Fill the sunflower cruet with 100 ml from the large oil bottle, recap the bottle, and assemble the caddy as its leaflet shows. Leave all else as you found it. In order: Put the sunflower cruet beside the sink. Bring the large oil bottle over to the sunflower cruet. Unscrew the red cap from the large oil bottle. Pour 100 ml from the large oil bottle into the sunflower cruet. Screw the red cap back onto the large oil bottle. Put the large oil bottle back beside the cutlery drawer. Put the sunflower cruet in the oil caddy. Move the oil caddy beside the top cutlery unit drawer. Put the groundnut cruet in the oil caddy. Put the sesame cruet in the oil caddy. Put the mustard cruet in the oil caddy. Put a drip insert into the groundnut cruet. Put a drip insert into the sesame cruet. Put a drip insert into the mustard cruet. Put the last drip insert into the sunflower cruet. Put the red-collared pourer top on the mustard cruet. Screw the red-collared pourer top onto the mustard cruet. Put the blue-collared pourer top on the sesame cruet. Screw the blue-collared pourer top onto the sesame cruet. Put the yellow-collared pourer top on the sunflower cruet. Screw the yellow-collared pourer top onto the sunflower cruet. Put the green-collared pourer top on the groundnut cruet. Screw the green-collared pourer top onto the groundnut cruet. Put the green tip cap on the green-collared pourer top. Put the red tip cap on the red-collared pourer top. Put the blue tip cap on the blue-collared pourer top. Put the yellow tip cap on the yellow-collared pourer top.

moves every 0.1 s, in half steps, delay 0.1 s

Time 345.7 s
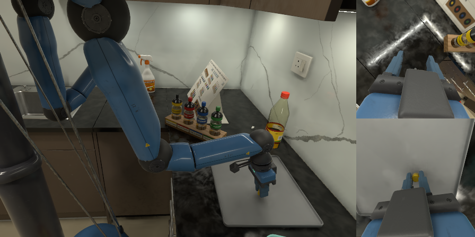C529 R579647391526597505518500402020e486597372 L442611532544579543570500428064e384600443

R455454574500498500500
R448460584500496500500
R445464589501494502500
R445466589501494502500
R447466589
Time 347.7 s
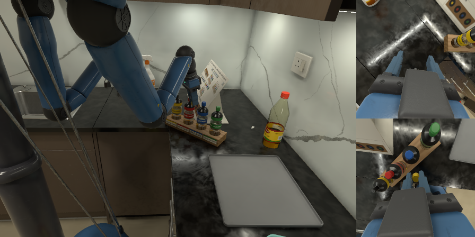C529 R520606487524597509536499407020e479586413 L442611532544579543570500428064e384600443

R446464587
R448468586502496499500
R449474582502496499500
R458492566502496499500
R470510550
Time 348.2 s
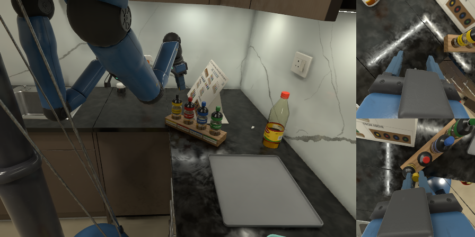C529 R506598510524597510540499408020e475573431 L442611532544579543570500428064e384600443

R483520526
R495522510
R500520500
R500512500
R500506500
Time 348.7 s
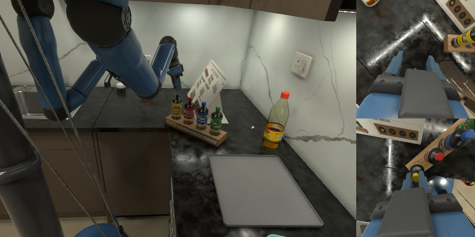C529 R503604516524596511540500409020e473569434 L442611532544579543570500428064e384600443

hold
hold
hold
hold
hold
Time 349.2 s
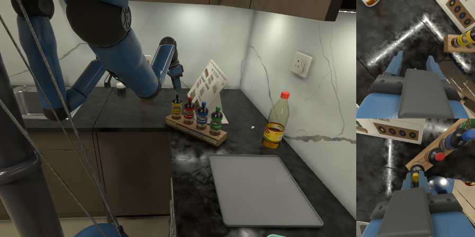C529 R503604516524596511541500409020e473570434 L442611532544579543570500428064e384600443

hold
hold
R501508497498498501500
R503518495
R501522497
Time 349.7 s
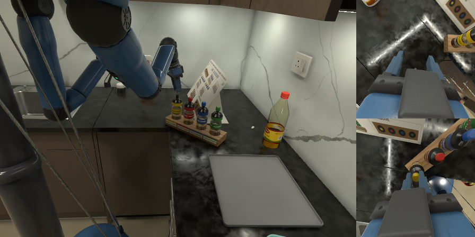C529 R503605515524597510541499409020e474570434 L442611532544579543570500428064e384600443

R500522500
R500518500
R499516498
R499516498
R500516500
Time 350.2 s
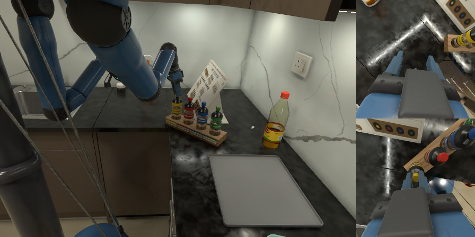C529 R503611515524597510541500409020e473571433 L442611532544579543570500428064e384600443

R499520498
R500524500
hold
hold
hold
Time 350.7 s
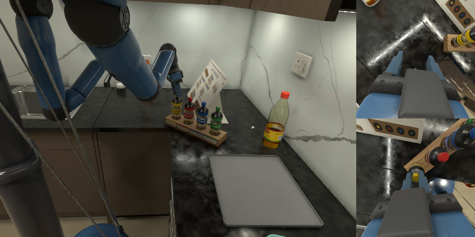C529 R503611515524596511541500409020e473571433 L442611531545579543570500428064e384600443

R501512497
R501500497
R502494499499500503500
R500490500
R499488498
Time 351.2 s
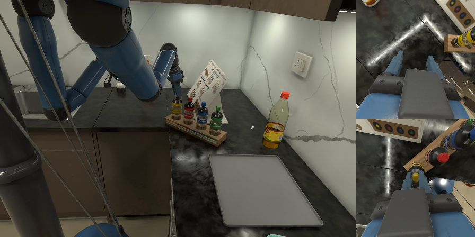C529 R503610515523597510541500409020e474571433 L442611532544579543570500428064e384601443

hold
hold
hold
hold
R500504500
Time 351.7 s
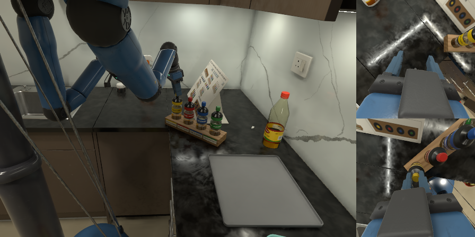C529 R503610515523597510541500409020e474571433 L442611532544579543570500428064e384600443

R498506501500500500516
R497504499
hold
hold
hold
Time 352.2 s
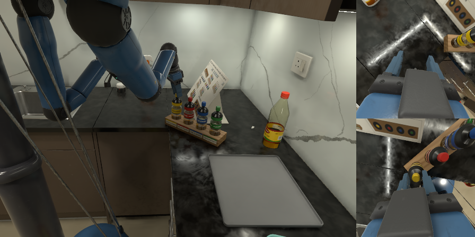C529 R503611515523597510541500409036e474571433 L442611532544579543570500428064e384600443

hold
R502496499
R498474494502494499500
R496452489504484499512
R491452473511464496500
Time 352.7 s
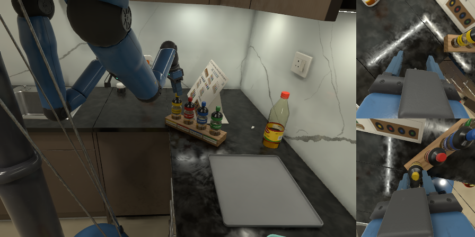C529 R503607514523597512545501411036e474572432 L442611532544579543570500428064e384600443

R486462458518444492539
R482468451521432487500
R484468451524428482524
R485472452525434479500
R484476457521446481500
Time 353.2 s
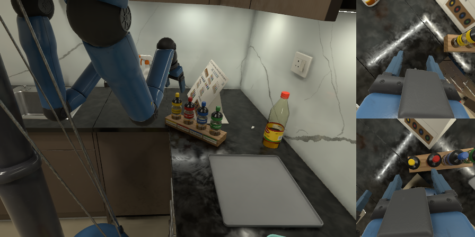C529 R499596503518589542586506450080e472586415 L442611532544579543570500428064e384600443

R486480463514462485500
R489484468508480491500
R493490479503492495500
hold
R500500500500500500500
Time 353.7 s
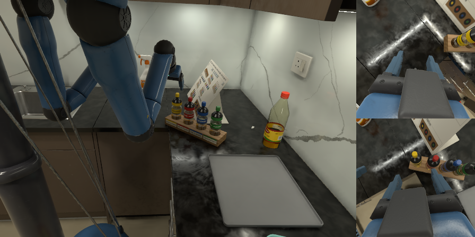C529 R496592494515582555596500473080e470593402 L442611532544579543570500428064e384600443

hold
hold
hold
hold
hold
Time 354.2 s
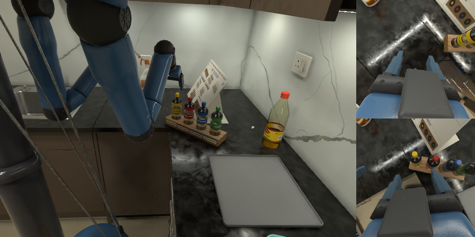C529 R496592494515582555596500473080e470593402 L442611532544579543570500428064e384600443

hold
hold
hold
hold
hold
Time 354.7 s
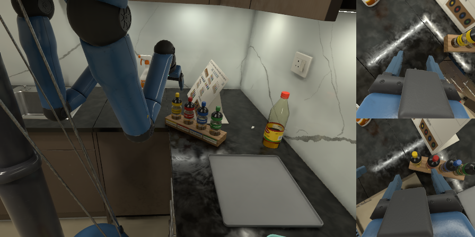C529 R496592494515582555596500473080e470593402 L442611532544579543570500428064e384600443

hold
hold
hold
hold
hold
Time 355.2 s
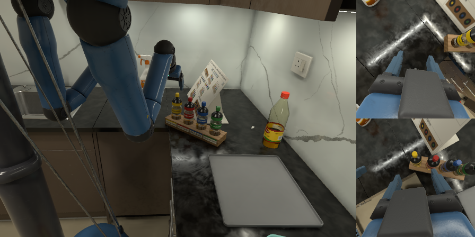C529 R496592494515582555596500473080e470593402 L442611532544579543570500428064e384600443

done
